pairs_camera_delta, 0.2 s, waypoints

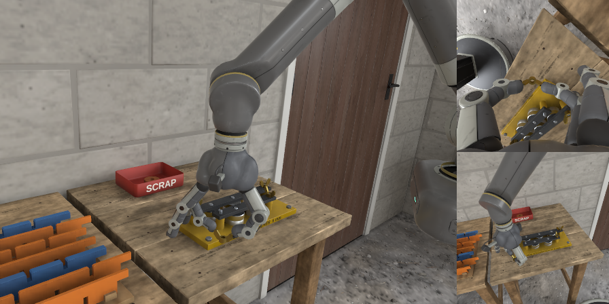R -10 157 741, -8 95 30, -95 -16 26, 32, tips 0 -30 158, 30 95 177, 0 25 160, -30 95 177. Base. Camera 436, 7 -95 -30

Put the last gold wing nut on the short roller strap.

position x=+1 y=-41 z=+4 rotation rx=-0.6 ry=+8.2 rz=+2.6 grip=-15 thumb thumb_x=+0 thumb_y=+8 thumb_z=-3 index index_x=+0 index_y=+0 index_z=+0 middle middle_x=+0 middle_y=-11 middle_z=-5 ring ring_x=+0 ring_y=+0 ring_z=+0 | base forward=+0 left=+0 turn_left=+0.0
